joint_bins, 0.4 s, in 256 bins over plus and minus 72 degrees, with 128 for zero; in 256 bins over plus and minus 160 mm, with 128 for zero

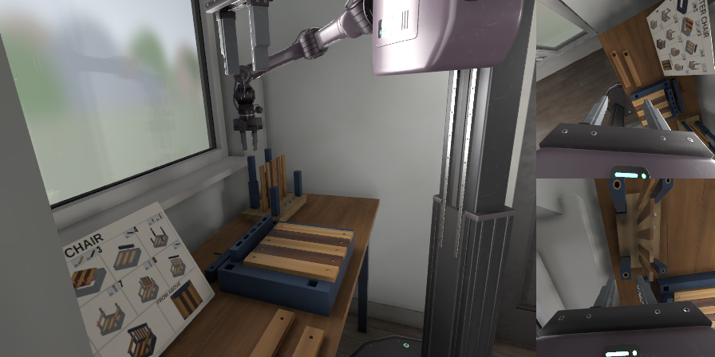R joints 54 76 -71 67 -72 -2 28, 416 -579 304, 0 0 -100, -78 62 0, 38. L joints 135 38 -129 98 -77 32 -13, 503 236 576, 0 0 -100, 43 -90 0, 63. Torso joints 947. Base. Camera 559 696 546, -15 -95 -29, -98 18 -7

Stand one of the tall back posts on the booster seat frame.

127 127 128 127 129 128 128 87 128 128 128 128 128 128 128 147 128 128 128 128
